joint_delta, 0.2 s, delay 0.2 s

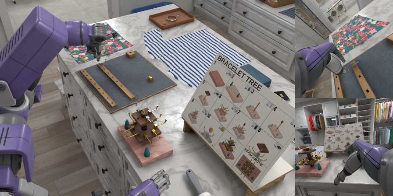R joints 19 64 9 120 -78 35 -172, 474 -220 1041, 20 74 -64, 91 11 41, 96, tips 15 -12 123, 21 106 124, 4 106 125, -13 107 122. L joints 128 93 -103 94 56 -103 111, 337 629 981, 0 -1 -100, 40 -92 1, 10, tips 15 -29 124, 15 -65 125, 7 -43 74, -10 -40 66. Torso joints 428. Base. Camera 388 -826 1904, 11 76 -64, 99 -15 0

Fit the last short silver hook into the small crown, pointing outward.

R501500499500500500500500t500500500i500500500m500500500r500500500 L488489491479502513520499t500500500i500500500m500500500r500500499 B500500500
